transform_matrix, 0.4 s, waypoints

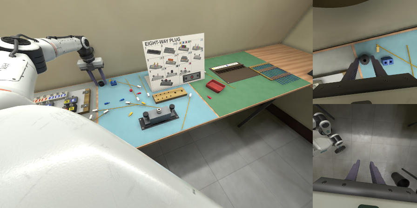R 360 -421 147, 0 0 -100, 74 -67 0, 38. L 434 680 21, 0 0 -100, 73 -68 0, 48. Base. Head 31 50. Camera 136 40 486, 55 34 -76, 52 -85 0
right matrix: 0.667 0.745 0.002 0.360 0.745 -0.667 -0.001 -0.421 0.001 0.002 -1.000 0.147; gripper: 0.038
left matrix: 0.681 0.732 0.002 0.434 0.732 -0.681 0.000 0.680 0.001 0.001 -1.000 0.021; gripper: 0.048
base: 0.000 0.000 0.000
head: 0.549 0.870

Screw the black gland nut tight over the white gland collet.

left matrix: 0.681 0.732 0.001 0.434 0.732 -0.681 0.000 0.680 0.001 0.001 -1.000 0.022; gripper: 0.025
head: 0.547 0.870
